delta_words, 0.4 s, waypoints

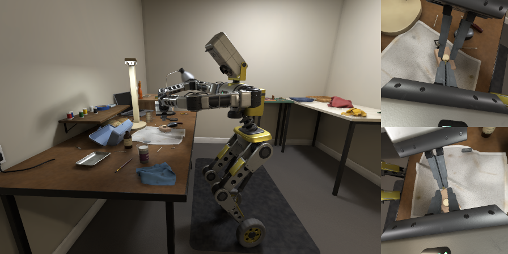R -199 299 1320, 12 77 -63, -98 0 -20, 16. L -192 311 1287, -13 74 66, 98 0 19, 2. Base. Camera 424, 0 28 96, 100 0 0

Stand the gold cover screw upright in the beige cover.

R right 1 down 6 near 5 L right 0 close 1 B500500500
